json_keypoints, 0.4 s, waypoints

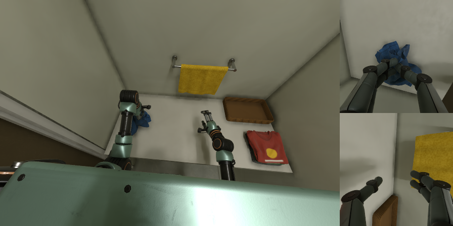R 513 -180 159, 88 21 -42, 41 11 91, 60, tips 0 -39 146, 12 38 147, -12 38 147. L 506 232 148, 20 2 -98, -98 -6 -20, 0, tips 0 6 145, 12 -5 147, -12 -7 146. Base. Head 5 57. Camera 122 6 790, 54 5 -84, 9 -100 0
{"right": {"points": [406.8, -204.7, 210.3, 496.1, -184.0, 123.1, 529.0, -175.5, 195.5], "thumb": [0.0, -39.2, 145.8], "index": [11.5, 37.8, 146.7], "middle": [-11.5, 37.9, 146.6]}, "left": {"points": [482.9, 229.9, 265.8, 496.5, 231.6, 146.2, 516.1, 232.8, 150.1], "thumb": [0.0, 5.8, 145.3], "index": [11.5, -4.7, 147.2], "middle": [-11.5, -6.8, 146.2]}, "base": [0.0, 0.0, 0.000], "head": [0.087, 0.995]}

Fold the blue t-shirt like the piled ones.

{"right": {"points": [406.9, -205.0, 210.1, 496.1, -184.3, 122.8, 529.1, -175.7, 195.5], "thumb": [0.0, -39.5, 145.8], "index": [11.5, 38.2, 146.8], "middle": [-11.5, 38.3, 146.6]}, "left": {"points": [463.5, 231.9, 310.3, 491.5, 238.6, 193.3, 510.1, 242.3, 199.7], "thumb": [0.0, -24.4, 125.5], "index": [11.5, 19.6, 132.8], "middle": [-11.5, 15.7, 133.7]}, "base": [-0.1, -0.2, 0.000]}
